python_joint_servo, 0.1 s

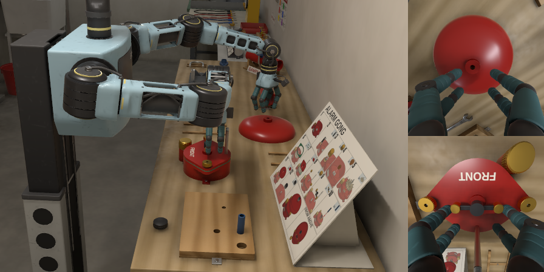R joints 82 -9 -94 80 83 -87 -1, 368 137 95, -1 -1 -100, -1 100 -1, 79, tips 19 -46 131, 19 49 130, -19 37 131, -19 -37 131. L joints 95 52 -113 52 -76 77 -136, 561 474 103, 0 0 -100, -70 -71 0, 45, tips 19 30 131, 19 -30 131, -19 -30 131, -19 30 131. Torso joints 771. Base. Camera 340 -1209 733, 0 91 -41, 100 2 4
right.servo_j([1.429, -0.152, -1.633, 1.398, 1.442, -1.510, -0.024])
right.gripper.move(0.079)
right.move_thumb(0.019, -0.046, 0.131)
right.move_index(0.019, 0.049, 0.130)
right.move_middle(-0.019, 0.037, 0.131)
right.move_ring(-0.019, -0.037, 0.131)
left.servo_j([1.664, 0.902, -1.975, 0.910, -1.319, 1.344, -2.380])
left.gripper.move(0.045)
left.move_thumb(0.019, 0.030, 0.131)
left.move_index(0.019, -0.030, 0.131)
left.move_middle(-0.019, -0.030, 0.131)
left.move_ring(-0.019, 0.030, 0.131)
torso.move(0.771)
base.move(0.000, 0.000, 0.000)

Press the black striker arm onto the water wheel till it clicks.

right.gripper.move(0.064)
right.move_thumb(0.019, -0.040, 0.131)
right.move_index(0.019, 0.039, 0.131)
right.move_middle(-0.019, 0.034, 0.131)
right.move_ring(-0.019, -0.034, 0.131)
left.move_thumb(0.018, 0.030, 0.131)
left.move_middle(-0.019, -0.029, 0.131)
